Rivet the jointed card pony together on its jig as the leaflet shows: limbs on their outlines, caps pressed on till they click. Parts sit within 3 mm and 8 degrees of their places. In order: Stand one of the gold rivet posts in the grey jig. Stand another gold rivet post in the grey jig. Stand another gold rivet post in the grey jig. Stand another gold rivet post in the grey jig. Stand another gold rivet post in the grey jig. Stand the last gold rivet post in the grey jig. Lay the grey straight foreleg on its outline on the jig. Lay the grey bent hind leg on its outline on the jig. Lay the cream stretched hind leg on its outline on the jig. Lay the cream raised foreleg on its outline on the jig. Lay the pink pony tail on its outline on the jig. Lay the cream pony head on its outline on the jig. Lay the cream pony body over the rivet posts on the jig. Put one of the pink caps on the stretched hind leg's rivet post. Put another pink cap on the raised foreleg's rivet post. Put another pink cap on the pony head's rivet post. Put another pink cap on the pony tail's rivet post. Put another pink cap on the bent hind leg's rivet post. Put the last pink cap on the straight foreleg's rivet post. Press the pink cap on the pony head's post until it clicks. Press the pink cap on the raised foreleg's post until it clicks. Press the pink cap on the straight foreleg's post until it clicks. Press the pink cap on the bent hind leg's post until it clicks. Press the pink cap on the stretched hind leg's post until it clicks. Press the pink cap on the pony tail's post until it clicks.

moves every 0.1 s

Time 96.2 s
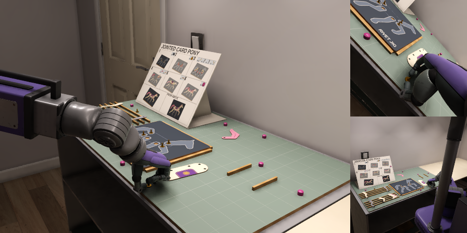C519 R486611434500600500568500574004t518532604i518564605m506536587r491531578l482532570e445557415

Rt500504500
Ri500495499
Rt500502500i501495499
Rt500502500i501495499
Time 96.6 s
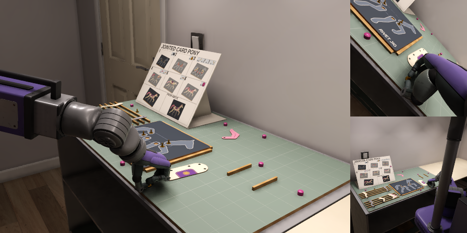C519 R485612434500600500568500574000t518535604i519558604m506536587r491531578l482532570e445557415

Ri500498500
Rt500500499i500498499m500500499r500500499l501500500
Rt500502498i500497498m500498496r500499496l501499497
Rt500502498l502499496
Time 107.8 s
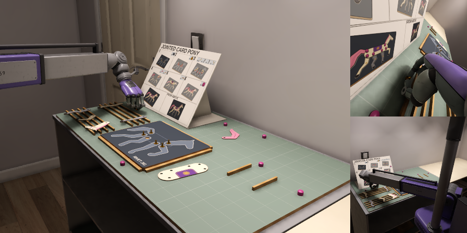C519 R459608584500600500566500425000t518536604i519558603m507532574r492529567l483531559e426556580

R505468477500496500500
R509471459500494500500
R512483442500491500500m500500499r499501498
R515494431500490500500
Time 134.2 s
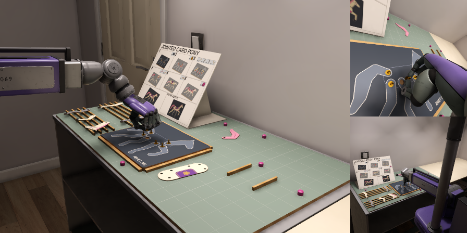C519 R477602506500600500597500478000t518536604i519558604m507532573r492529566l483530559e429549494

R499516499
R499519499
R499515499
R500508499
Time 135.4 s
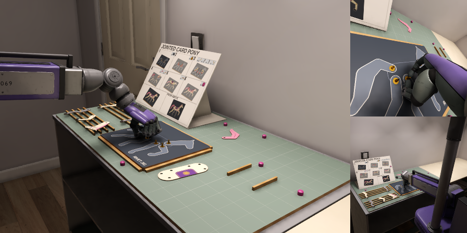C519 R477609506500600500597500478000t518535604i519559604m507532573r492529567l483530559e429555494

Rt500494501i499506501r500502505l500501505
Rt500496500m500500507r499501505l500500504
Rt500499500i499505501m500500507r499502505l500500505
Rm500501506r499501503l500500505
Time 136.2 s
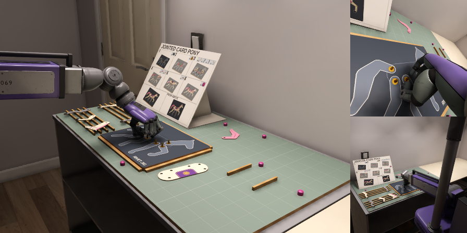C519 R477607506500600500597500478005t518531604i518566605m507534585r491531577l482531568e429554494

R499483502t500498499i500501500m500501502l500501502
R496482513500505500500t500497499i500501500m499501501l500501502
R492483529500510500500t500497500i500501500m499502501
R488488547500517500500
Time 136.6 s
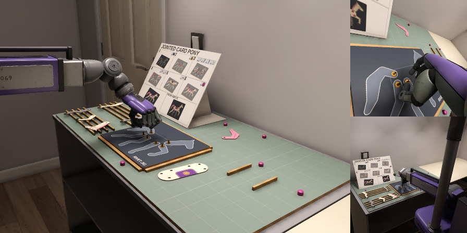C519 R475601512500600500595500470009t518528604i518568605m506536586r491531578l482532570e428549499

R485493560499522499500m500501501
R483497567499525499500
R482499570499525499500
R482500567500524500500
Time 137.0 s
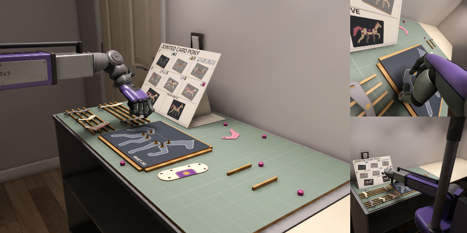C519 R469600537502600499581498442010t518527604i518568605m506536587r491531578l482532570e427549528

R484501562500523500500
R487501551500519500500
R490502538500515500500
R494501520
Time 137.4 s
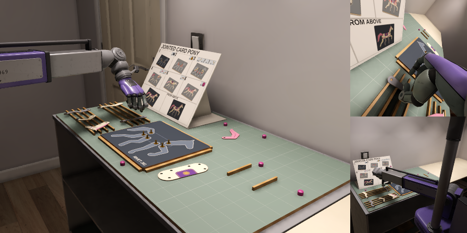C519 R464601555502600498565497424010t518527604i518568605m506536587r491531578l482532570e428549553

R497500508
hold
hold
hold
R500507499
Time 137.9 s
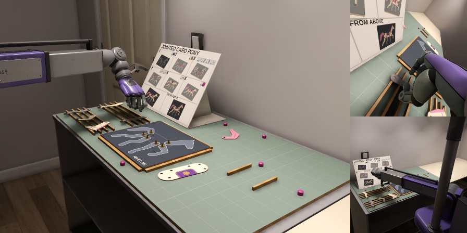C519 R464601557502600498565497424010t518527604i518568605m506536587r491531578l482532570e428550555

R501514499
R500518499
R500516499
R500512499
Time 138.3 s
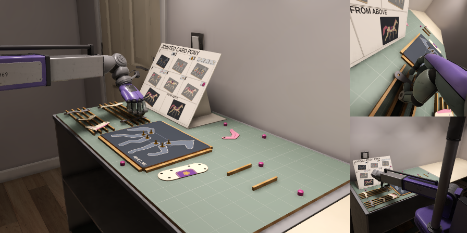C519 R464607557502600498565497424010t518527604i518568605m506536587r491531578l482532570e428555555

R500509499
hold
hold
hold
Rt500504500i500497500
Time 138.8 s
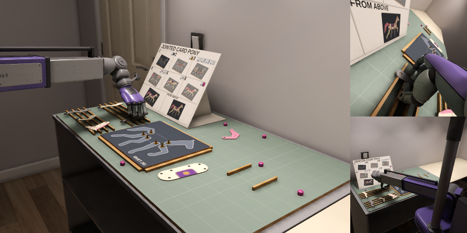C519 R464609557502600498565497424010t518527604i518568605m506536587r491531578l482532570e428557556

Rt500505500i501495500
hold
Ri501495499
Ri500495499
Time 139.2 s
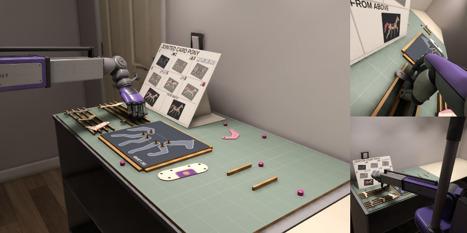C519 R464609557502600498565497424002t518532604i519562605m506536587r491531578l482532570e428557556

Rt500502500i500495499
Rt499503500i500495499
Rt500499500i501495499
Rt500500499i500499499
Rt500503498i500497498m500499498r500499498l501500499
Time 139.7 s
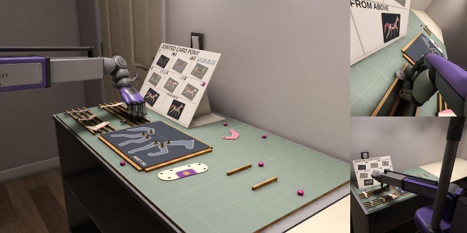C519 R464609557502600498565498424000t518532604i519558604m506536587r491531578l482532570e428557556

Rt500505498i500497498m500498496r500499496l501499496
Rm500498496l502499496
Ri501496498m500498496r500499496l502499496
R500498498m500498496r500499496l501499496
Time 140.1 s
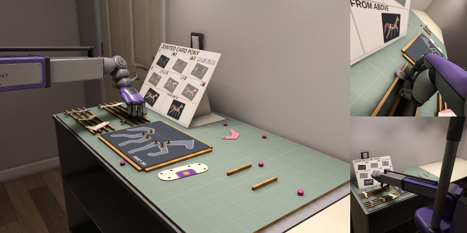C519 R464609557502600498565497424000t518534605i519559604m506534583r492530575l483531566e428557556

Rm500499496r500499496l501499496
R500497499m501499496r500499496
Rm501499496r500499496l501500498
Rm500499496r500499496
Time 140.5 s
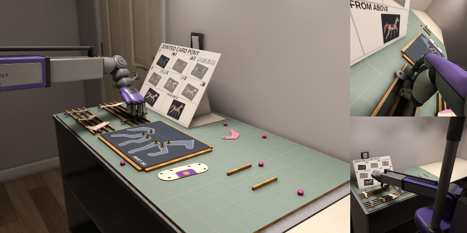C519 R464608557502600498565498424000t518534605i519559605m507533577r492529570l484530561e428556556

hold
R500498498m500500497r500500497l500501499
R500490498
R501480494500500501500
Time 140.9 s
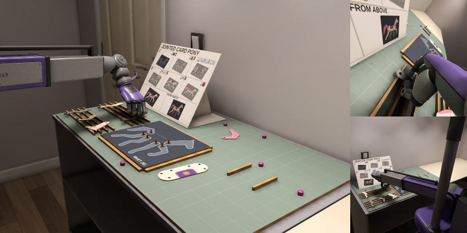C519 R464606557502600498565498424000t518534605i519559605m507532573r492529568l483531559e428555555

R504474481498499502500m500500499r500500497
R509474463497498503500
R513482446496497504500
R516491435495497506500
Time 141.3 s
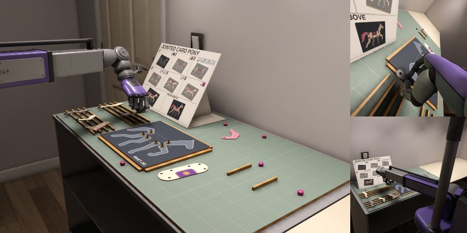C519 R468599542497600494567498426000t518534605i519559605m507532573r492529567l483531559e431548546

R518498430494496506500
R518499429494496506500
R518500427494496506500
R518500429494497506500
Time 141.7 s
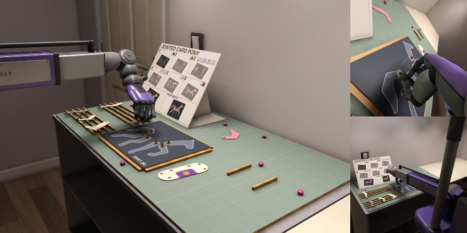C519 R474599516489599487571498430000t518534605i519559605m507532573r492529567l483531559e438547525

R518502431493496505500
R516503437494496504500
R513505448495497503500
R509505461496498503500
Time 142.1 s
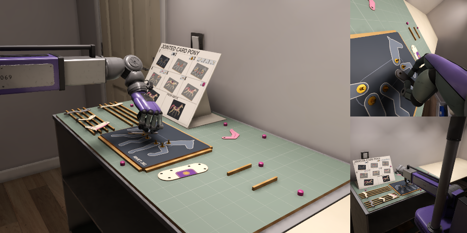C519 R480600494485597480574498433000t518534605i519559605m507532573r492529567l483531559e444549506

R505504477
hold
hold
hold
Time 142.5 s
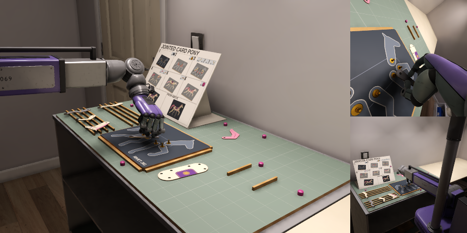C519 R481601490484596478575498434000t518534605i519559605m507532573r492529567l483531559e445550502

R500503500
R500507501
R500509501
R500507500
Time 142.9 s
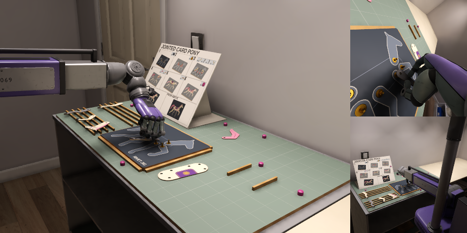C519 R481603490484596478575497434000t518534605i519559605m507532573r492529567l483531559e445552503

R500506499
R500504499
R500503499502500498500
R499502499503500497500
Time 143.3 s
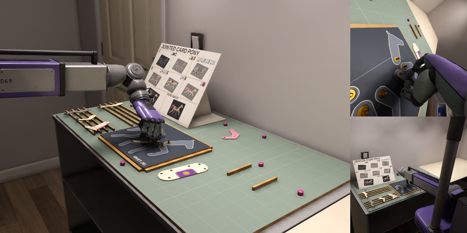C519 R481605491485597479575497434000t518534605i519559605m507532573r492529567l483531559e445554503

R498503498507500493500
R497503497511500490500
R498504496513500488500
R498503497513500489500
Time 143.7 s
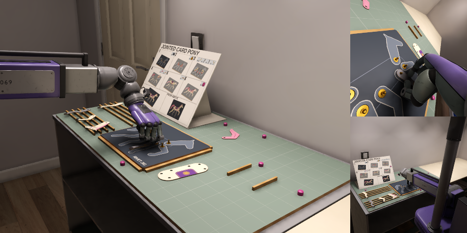C519 R481607490497600492574497433000t518534605i519559605m507532573r492529567l483531559e439554497

R499502498509500492500
hold
R500500499
hold
hold
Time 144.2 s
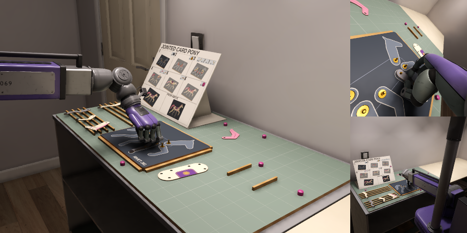C519 R481607490502600498574497433000t518534605i519559605m507532573r492529567l483531559e436555494

R499498499
R500497499499500501500
R500493500496500503500
R501491500492500506500
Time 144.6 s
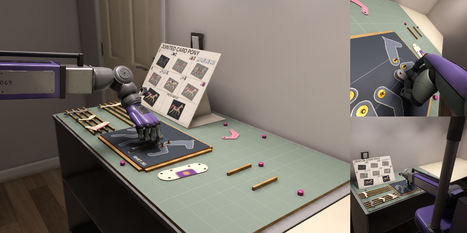C519 R481606490500600495574497433000t518534605i519559605m507532573r492529567l483531559e437554494

R501492501488500510500
R501495501485500513500
R501498501486500512500
R501499500488500510500
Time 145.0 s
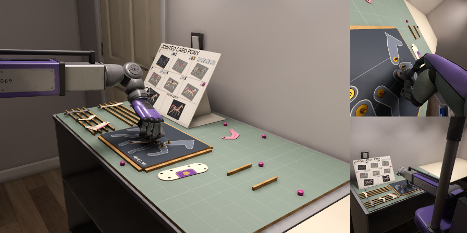C519 R481604490486596478575496434000t518534605i519559605m507532573r492529567l483531559e444553502

R500499500493500506500
hold
R500499499
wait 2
R500501499
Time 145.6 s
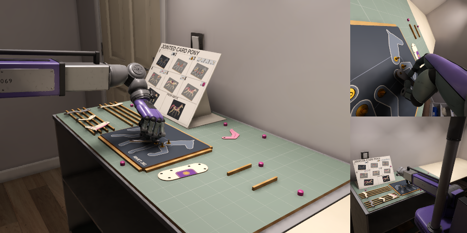C519 R481604490482595473575496434000t518534605i519559605m507532573r492529567l483531559e446554505

R500502499
R500502499501500500500
R499502499503500498500
R498503498507500494500
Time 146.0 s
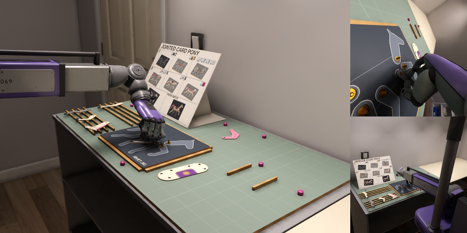C519 R481605490482595474575496434000t518534605i519559605m507532573r492529567l483531559e446555505

R498504497511500490500
R498504496513500488500
R498503497512500488500
R498501498508500492500
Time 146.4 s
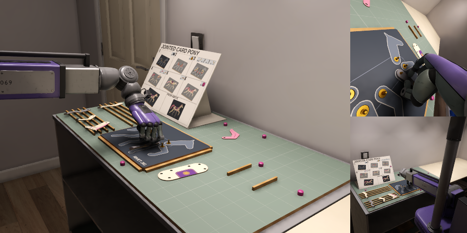C519 R481607490495599488574496433000t518534605i519559605m507532573r492529567l483531559e439555498

R499500499
hold
hold
R500501499t501508495i502490494m500501502r500501499l500500502
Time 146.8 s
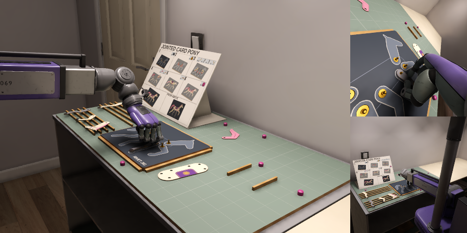C519 R481607490498600492574495433000t518534605i519559605m507532573r492529567l483531559e438555496

R500502499t501509495m500500501r500501500
Rt500503498i500496498r499500500l500500501
Rt499500500i499500500m500500499r500499500l500500499
Rt499499500i499501500m500500499
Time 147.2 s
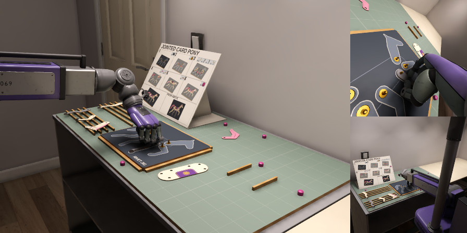C519 R481608490498600492574495433000t518534605i519560605m507533573r492529567l483531559e438556496

Rt500498500i500502500r500500499
Rt500498500i500502500r500501500l501500501
Rt500495501i499505501m500501503r500501504l500500502
Rt500494501i499507501m499502510r499501505l500499506
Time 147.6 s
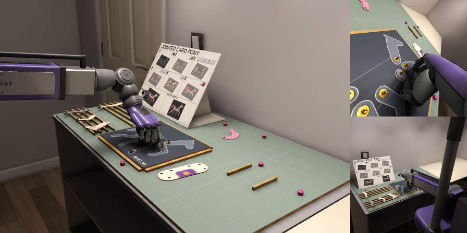C519 R481608490498600492574495433003t518530605i518564605m507533575r492529569l483531560e438556496

Rt500496500m499502511r499501505l500499506
Rt500499499m500502508r499502507l500501507
Rm500501503r500501504l500502506
R499496499m500501503r500501503
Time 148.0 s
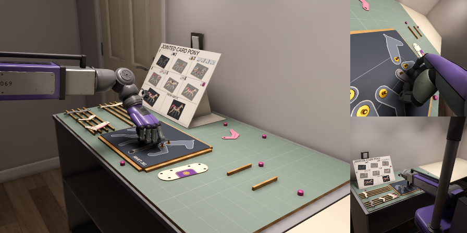C519 R481608490498600492574495433009t518528605i518568606m506535585r491531577l482531568e438556496

R499492499m500501502
R499487499r500500501l500501502
R498484501t500499500
R491483510
